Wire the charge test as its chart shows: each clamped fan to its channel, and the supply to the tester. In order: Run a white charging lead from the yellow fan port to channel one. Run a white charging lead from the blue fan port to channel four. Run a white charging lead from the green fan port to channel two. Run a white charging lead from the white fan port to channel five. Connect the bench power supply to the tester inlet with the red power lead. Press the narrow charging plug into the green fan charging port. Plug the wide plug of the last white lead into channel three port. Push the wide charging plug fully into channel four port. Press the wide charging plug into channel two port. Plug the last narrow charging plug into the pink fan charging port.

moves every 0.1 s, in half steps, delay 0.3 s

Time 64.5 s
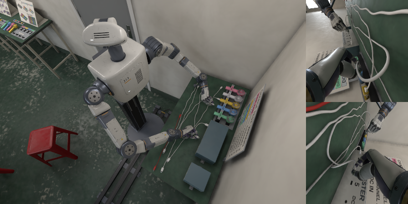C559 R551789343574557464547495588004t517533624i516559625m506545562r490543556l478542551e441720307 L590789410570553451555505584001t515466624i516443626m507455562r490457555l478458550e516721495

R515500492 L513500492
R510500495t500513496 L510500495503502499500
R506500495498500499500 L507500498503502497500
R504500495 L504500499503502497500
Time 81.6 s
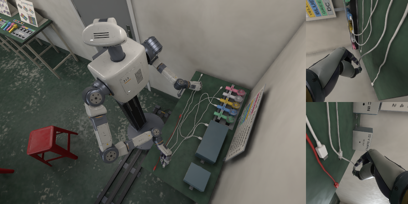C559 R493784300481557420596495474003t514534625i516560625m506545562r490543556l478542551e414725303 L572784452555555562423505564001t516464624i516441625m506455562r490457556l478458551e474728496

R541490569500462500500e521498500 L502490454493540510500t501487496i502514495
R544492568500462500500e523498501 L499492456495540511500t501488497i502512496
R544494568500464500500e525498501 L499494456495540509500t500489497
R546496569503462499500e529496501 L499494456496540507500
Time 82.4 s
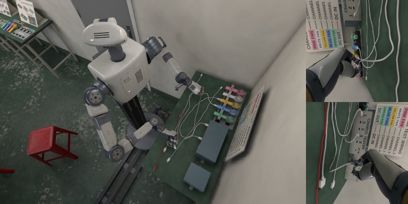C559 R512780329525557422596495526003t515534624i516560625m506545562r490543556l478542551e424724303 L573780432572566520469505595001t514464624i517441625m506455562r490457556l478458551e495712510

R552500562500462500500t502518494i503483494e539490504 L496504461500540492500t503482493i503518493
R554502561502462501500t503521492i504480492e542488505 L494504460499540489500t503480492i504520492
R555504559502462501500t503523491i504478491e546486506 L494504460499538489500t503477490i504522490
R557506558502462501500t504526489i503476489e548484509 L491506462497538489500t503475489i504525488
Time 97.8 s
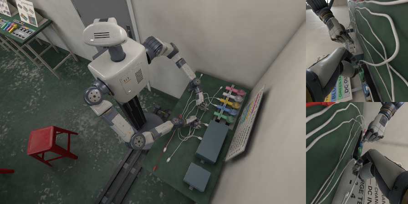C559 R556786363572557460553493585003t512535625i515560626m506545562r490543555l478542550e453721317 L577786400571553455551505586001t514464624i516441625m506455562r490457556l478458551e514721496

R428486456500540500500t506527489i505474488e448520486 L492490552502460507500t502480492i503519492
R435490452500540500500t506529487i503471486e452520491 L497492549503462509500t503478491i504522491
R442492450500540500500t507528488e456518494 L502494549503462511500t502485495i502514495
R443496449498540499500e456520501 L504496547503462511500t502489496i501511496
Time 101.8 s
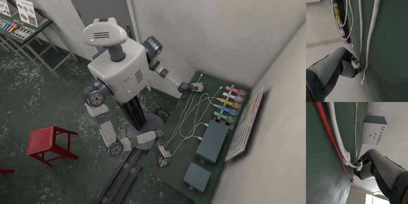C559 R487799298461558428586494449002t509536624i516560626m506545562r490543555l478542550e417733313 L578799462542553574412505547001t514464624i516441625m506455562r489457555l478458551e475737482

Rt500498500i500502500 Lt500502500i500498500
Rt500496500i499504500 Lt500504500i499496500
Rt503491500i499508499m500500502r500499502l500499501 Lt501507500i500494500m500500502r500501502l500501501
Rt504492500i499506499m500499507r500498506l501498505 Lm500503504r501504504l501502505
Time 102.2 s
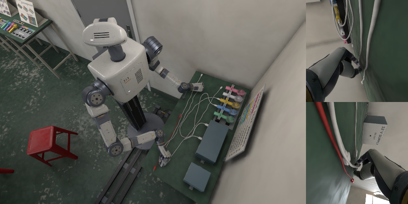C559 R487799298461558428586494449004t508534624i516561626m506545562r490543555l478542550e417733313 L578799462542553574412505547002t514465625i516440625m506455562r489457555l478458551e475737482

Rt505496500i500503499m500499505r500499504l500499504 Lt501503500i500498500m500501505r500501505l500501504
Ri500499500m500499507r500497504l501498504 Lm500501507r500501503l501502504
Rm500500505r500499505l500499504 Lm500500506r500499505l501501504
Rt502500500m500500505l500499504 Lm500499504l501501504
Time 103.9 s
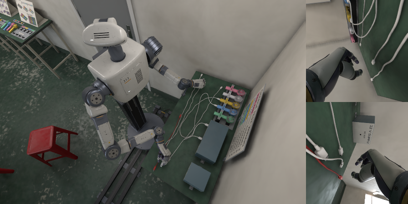C559 R487784298461558428586494449014t515527624i515567626m507543574r490540566l479539560e415729307 L577784461542553574412505547011t515472625i515435625m507457574r490460566l479461560e473734487

hold
hold
hold
R500502500503500497500t501503499i500496499 L498506499500502500500t500496499i500502499
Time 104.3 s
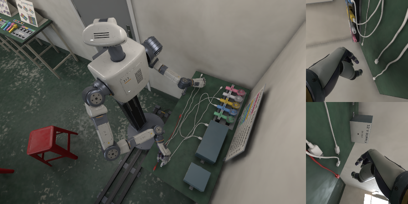C559 R486782298461557428586495449014t515527624i515567626m507543574r490540566l479539560e415729307 L577782461542553574412505546011t515472625i515435625m507457574r490460566l479461560e473734487

R500506500508500496500t501508498i501492498m500500498r500500498l500500498 L499514497t501491498i501508498m500500498r500500498l500500498
R500512500513500493500t500502500i500497500m499500500r499500500l500501500 L497526497497504501500t500496499i500502499m499500500r500500499l500500499
R502518501516500490500t500505499i500495499m500500499r500500499l500500499 L497534495497506501500t501492498i501507498m500500498r500500498l500500498
R502522501521498488500t500496501i499504501m500500501r500500501l500500501 L495540494497506501500t500505501i499496501m500500501r500500501l500500501
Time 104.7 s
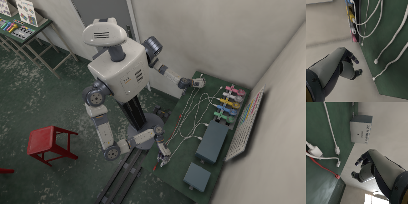C559 R487783298462559429586495449009t515530623i516563625m507543574r490540566l479539559e414729307 L577783461542553574412505547006t515468624i516437624m507457574r490460566l479461559e473734487

R500526500523498486500t500497501m500500501 L497544495497506501500i499496502m500500501
R500532500521498486500 L497542497
R500540500518500489500 L498538499r500500501
R500542500511500493500e495502503 L500532500
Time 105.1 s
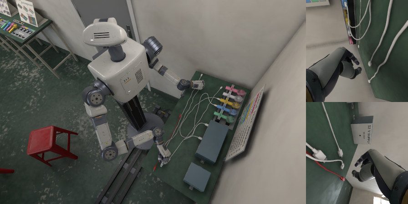C559 R487786298466569436586495449007t515531624i516562625m506543573r490540565l479539559e412729306 L576790460544554571413505550003t516466623i516439624m507457573r490460565l478461559e473735486

R500540500506500495500 L502526501
R502530501 L500518500
R499520502 L500510500
R499510502 L500504500
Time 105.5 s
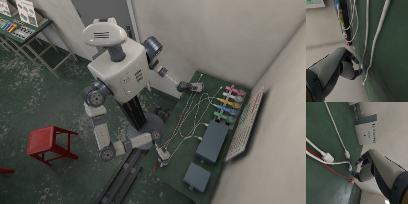C559 R487795298471578444585495448011t515528624i515565625m506543574r490540566l479539560e408729306 L576797460545555571414505551009t515470624i515436626m506457574r490460566l478461560e473736484

L500502500
hold
L500502500
hold
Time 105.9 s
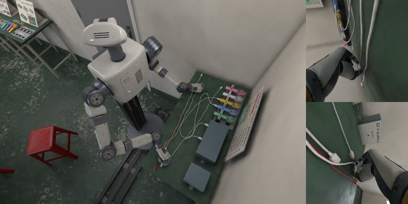C559 R487798299472578444586494448011t515528624i515565625m506543574r490540566l479539560e409730308 L576799460545555571414505551009t514471624i515436626m506457574r490460566l478461560e474737483

Rt500506500i500495500 Lt501495500i501506500
hold
Rt500506500i500495500 Li501506500
Ri500497500 Lt501495500i500506500
Rt501510497i502490497m500500499r500500499l500500499 Li500506500
Rt502519493i503481492m500500497r500500497l500500497 Lt501495499i500506498
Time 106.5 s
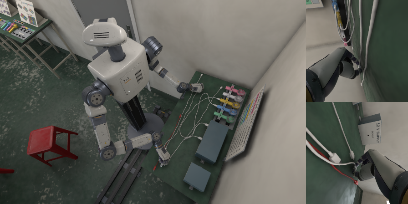C559 R487798299472578444586494448005t515532625i515561626m506543574r490540566l479539560e409730308 L576799460545555571414505551004t514468624i516440626m506457574r490460566l478461560e473737483

Rt503527489i505474488l501500497 Lt503486495i503515494m500500498r500500498l501500498
Rt503526489m500500497r500500497 Lt503485494i503515493m500500497r500500497
Rt503527489m500500497r500500497l501501498 Lt502487496i502511496m500500497l501499497
Rm500500497l501500498 L500502500t502487496i502513495m500500497r500500497
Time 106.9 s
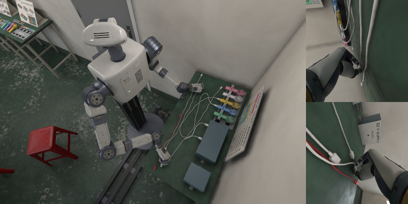C559 R487798299472578444585494448002t515534624i516559625m506544572r490540563l479539557e409730308 L576799460545555571414505551001t514467625i516443626m506457574r490460566l478461559e473737483

Rt503526489m500500497r500500497l500500498 Lt502489497i502511496m500500497r500500497l501500498
Rm500500497l500500498 Lm500500497r500500497l500500498
Rm500500497r500501497l500500498 Lt502486495i502514494m500500497r500500497l500500498
Lt502483494i502517493m500500497l500500498
Rm500500497l500501498 Lt502480493i503519492m500500497r500499497l500499498
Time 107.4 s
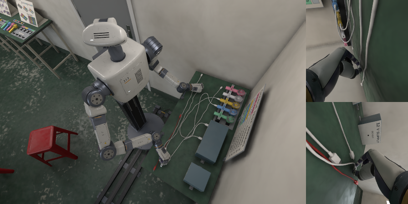C559 R487798299472578444585494448002t515534624i516559625m506544568r490540560l479539555e409730308 L576799460545555571414505551001t514466624i516443626m506456570r490460562l479460556e473737483

R500498500r499501498 L500498500t502487496i502512495m500500497l500499498
R500486500 L500488500t502489497i502511496m500500497l500499498
R502472501m500501498r499501499l500501499 L500474500m500499498r499499498
R505452506500496500500 L501454496500504500500l500499499e499484525
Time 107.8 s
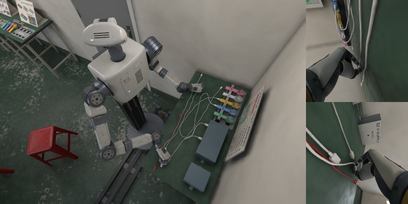C559 R487798299472578444586494448002t515534624i516559625m506544565r490541558l479540552e409730308 L576799460545555570414505551001t514466624i516444625m506456565r490460558l479460553e473737483

R510438516499492502500 L500440492500508500500m500499499r500499499e500480534
R520440536497480503500 L499440477500518500500r500498499e502474540
R533452556495470503500 L499450462500530500500
R541470569493462502500 L500464452500536500500
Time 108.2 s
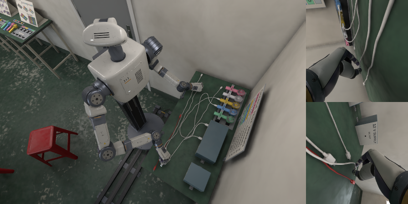C559 R488793299472578444586494449002t515534624i516559625m506545563r490542556l478541551e408728306 L576795459545555570414505552001t514466624i516443625m506455563r490459556l478459551e473735485

R544480573493460502500e531502501 L501476450501538498500
R544488573493460502500e533500502 L501484450501540498500
R542492572493460502500e532502506 L498488451500540500500t502487496i502512496
R542494572493460502500e531502510 L500488452500540500500
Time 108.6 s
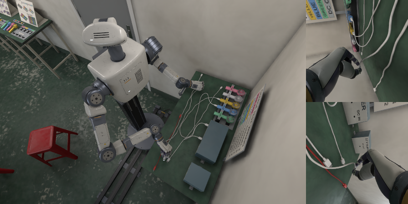C559 R494783309482576438594494466003t515535624i516559625m506545562r490542556l478541551e410727305 L576784452557555561425505566002t514466624i516443625m506455563r490457556l478458551e474730493

R542496572494460500500e531502508 L498492451500538500500t502488496
R542496572494462500500e533502508 L498494453500540500500
R543498570494462498500e533502508 L498494453500540500500
R542498572494460498500e533500508 L495494456500540500500
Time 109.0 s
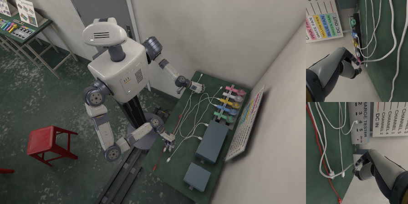C559 R503781323499572431600495494003t515535624i516559625m506545562r490542556l478541551e417728306 L577781441572554543446505584001t514466624i516443625m506455562r490457556l478458551e480725500

R542500572494460498500e536498507 L493496456500538500500
R542500572492460498500e537496509 L492498458500538500500
R542502574494460498500e539496510 L492500458498540499500
R542502574495460496500e539494510 L492500460498540499500
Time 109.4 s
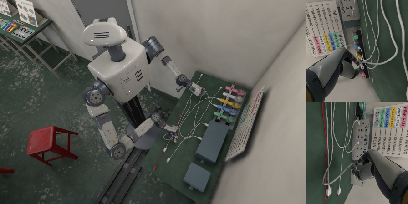C559 R513780338519569430598495522003t515535624i516559625m506545562r490542556l478541551e423728308 L577780431581554522471505596001t514466624i516443626m506455562r490457556l478458551e487720505

R542504572495460496500 L489502461500540500500
R546504569495460496500 L489502463500540500500t503486495i502514494
R549504566495460496500 L487504462500540500500t503487496i502513495
R550508560495460496500e548484509 L489504461500538500500t503485495i502515494
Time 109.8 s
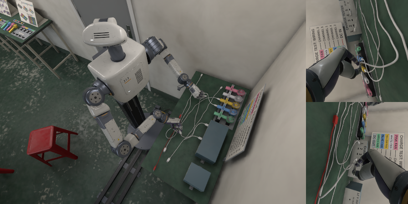C559 R522780353539565435588495548003t515534624i516559625m506545562r490542556l478541551e432727310 L575780422584554499498505600001t514466624i516443626m506455562r490457556l478458551e493717507

R556510549495460494500e549480505 L489508461500540500500t502488496i502511496
R566516523497460495500 L496510459500538500500
R576522497497464495500 L503512457500538500500t502487496i502512496
R578526472499472496500 L517518453500532500500t502488497i501511496
